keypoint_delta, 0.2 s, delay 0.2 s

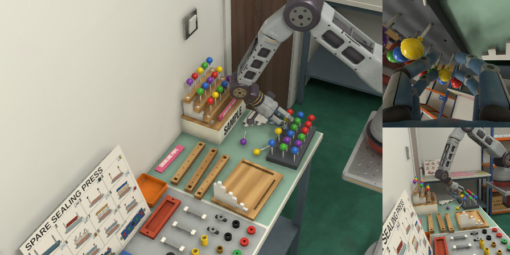R 265 1279 1390, 66 75 2, -42 34 84, 31, tips 19 -23 147, 18 23 147, -18 23 146, -18 -23 146. Base. Camera 1350, -4 68 73, 100 7 0

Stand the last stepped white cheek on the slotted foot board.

R499465511501502486468522503t500489500i500511500m500511500r500489500
